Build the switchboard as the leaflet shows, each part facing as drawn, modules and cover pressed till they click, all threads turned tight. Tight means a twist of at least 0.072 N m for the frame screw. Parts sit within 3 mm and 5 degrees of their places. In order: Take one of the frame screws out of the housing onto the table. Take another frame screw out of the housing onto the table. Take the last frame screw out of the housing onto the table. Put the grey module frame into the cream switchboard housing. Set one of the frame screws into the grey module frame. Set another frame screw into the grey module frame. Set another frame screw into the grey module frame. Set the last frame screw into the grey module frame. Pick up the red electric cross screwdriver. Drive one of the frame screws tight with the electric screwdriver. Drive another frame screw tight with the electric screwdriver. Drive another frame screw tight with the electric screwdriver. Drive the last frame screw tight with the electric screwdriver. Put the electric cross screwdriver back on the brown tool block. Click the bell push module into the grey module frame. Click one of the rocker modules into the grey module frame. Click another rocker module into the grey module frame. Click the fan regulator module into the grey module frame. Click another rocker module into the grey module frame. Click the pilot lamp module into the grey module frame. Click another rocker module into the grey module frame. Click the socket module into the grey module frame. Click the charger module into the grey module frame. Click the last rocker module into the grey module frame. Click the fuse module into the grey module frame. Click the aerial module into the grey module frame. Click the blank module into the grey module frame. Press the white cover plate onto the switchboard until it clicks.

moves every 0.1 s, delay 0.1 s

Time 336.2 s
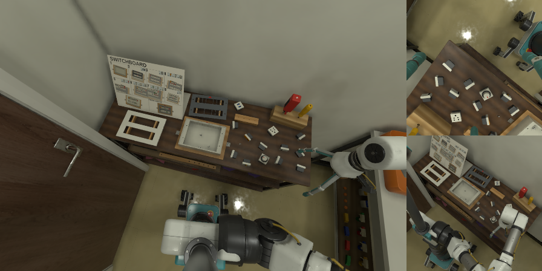C568 R607671278500600500400500508175t500404700i583548700m417548700e617595190

R499499499
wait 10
R499500500501499500500
R499502501501498501500
R500506502502497503500
R500510504502495504500e515521500
R501513507503493505500e520528501
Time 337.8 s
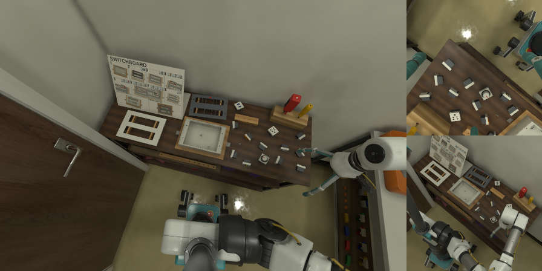C568 R607672279499600501400498506175t500404700i583548700m417548700e618597189

R500517509504491506500e523534502
R499520512505490507500e524538504
R496523514506488508500e526543507
R493526518506485508500e527547511
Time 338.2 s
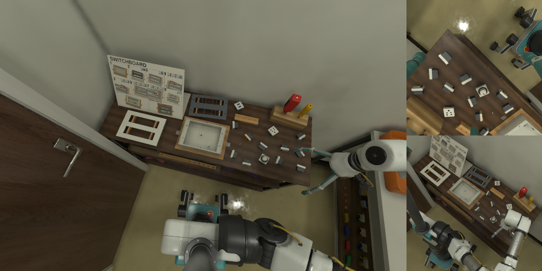C568 R607678282491600504400491497175t500404700i583548700m417548700e625607190

R489528522507483508500e527550517
R484530526507481508500e526552524
R479531531508479508500e525555529
R473531534509476508500e522554536
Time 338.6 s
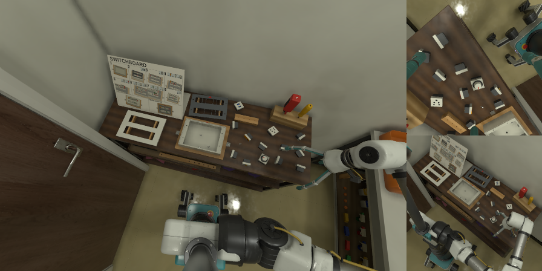C568 R604687290480598509404482477175t500404700i583548700m417548700e634623195

R466531538509474507500e519552543
R459529541510472505500e516549548
R453527543510471504500e511545556
R448522544511469502500e507541561
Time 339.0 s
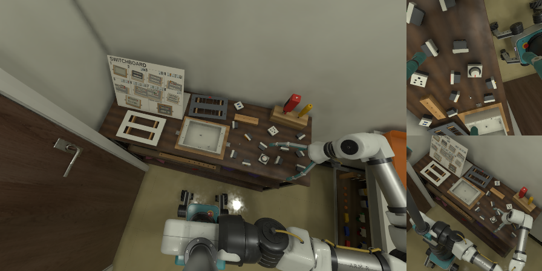C568 R593698302468594511417478449175t500404700i583548700m417548700e641641210

R443519543512468501500e501534566
R438516542512466499500e496527569
R435512540513466498500e490518571
R433509537513465496500e486511571
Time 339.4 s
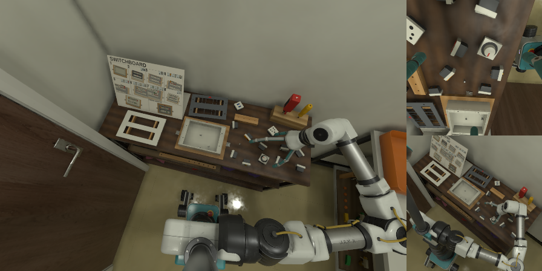C568 R576705315463592510439483423175t500404700i583548700m417548700e642655233

R433506534513466494500e481504571
R434504530513466492500e477497569
R437502527513467490500e473491566
R441501523513468489500e470485561
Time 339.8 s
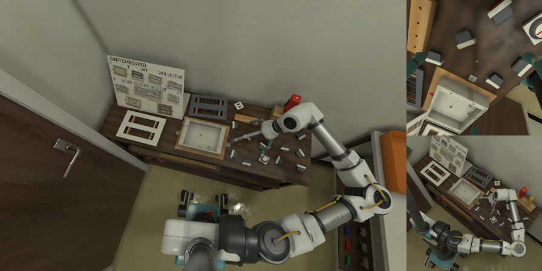C568 R552709328464593508480500402175t500404700i583548700m417548700e636657258

R445500519512469489500e468481556
R449499517512471488500e468478550
R454499515511473488500e468476544
R459498512511475488500e468476538
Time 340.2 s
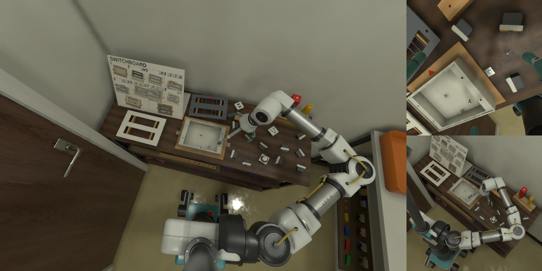C568 R534710336473596509518514403175t500404700i583548700m417548700e625651279

R465498510510477488500e470477532
R470498508509479488500e472477527
R475498507508482489500e475480522
R480498506506485491500e478481517
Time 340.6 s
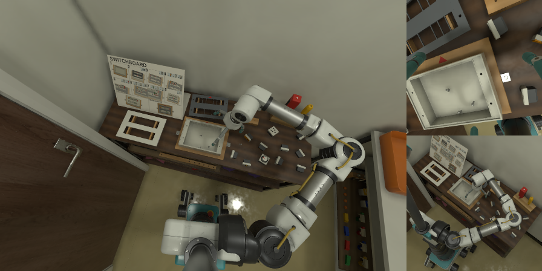C568 R523709340483598514544520412175t500404700i583548700m417548700e614642291

R484498505505489492500e482484513
R488498504504492494500e487488509
R492499502503494496500e492493505
R495499501
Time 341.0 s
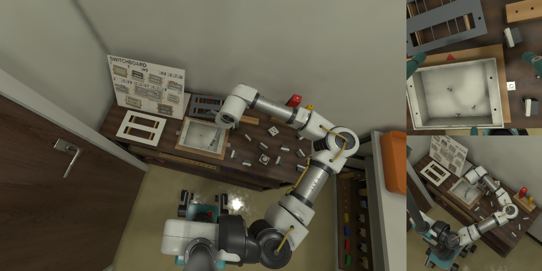C568 R517709342491598519561520424175t500404700i583548700m417548700e606636296

R498499500501498499500
hold
R499499499
hold
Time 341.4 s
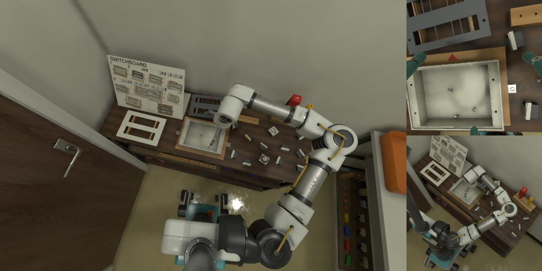C568 R517709343492598520564520426175t500404700i583548700m417548700e605635297

hold
hold
hold
R498498498
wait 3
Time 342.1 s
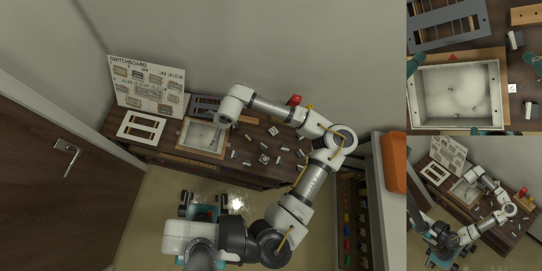C568 R516709343492598520564520426175t500404700i583548700m417548700e605635297

hold
R499489499
R499482499500501498500
R499488498500504494500
R499503497500507490500
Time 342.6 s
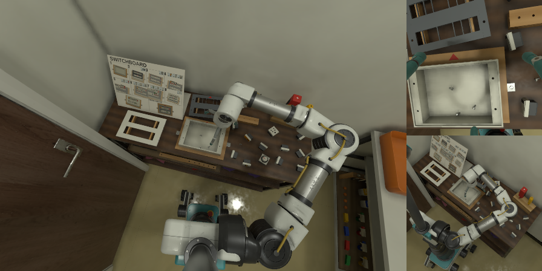C568 R516706343493598520564520426175t500404700i583548700m417548700e604634297

R499519496500508489500
R500526497500507490500
R500528498500505493500
R499526499
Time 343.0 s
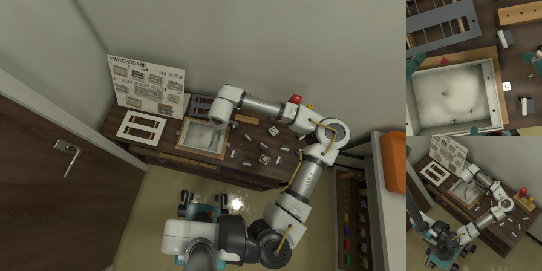C568 R518712342506598520559513420175t500404700i583548700m417548700e598632301

R499518499
hold
hold
hold
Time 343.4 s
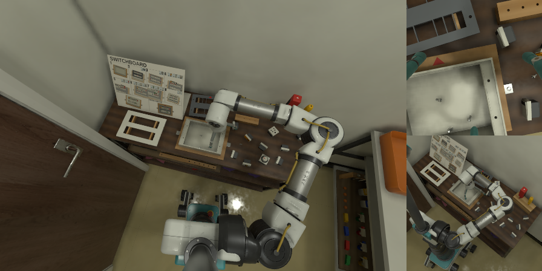C568 R518718342509598520558511419175t500404700i583548700m417548700e596634303

R499507499
R500514499499500499500
R500518499e499507502
R500516499
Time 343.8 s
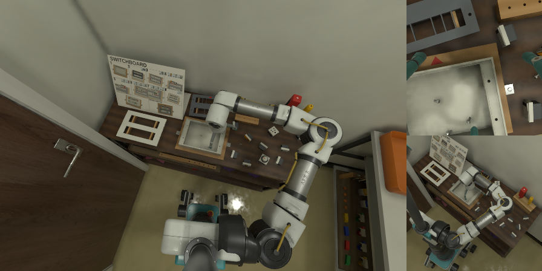C568 R518721342509598520558511419175t500404700i583548700m417548700e596636304

R499512499
R499508499
R498504499
R497501500
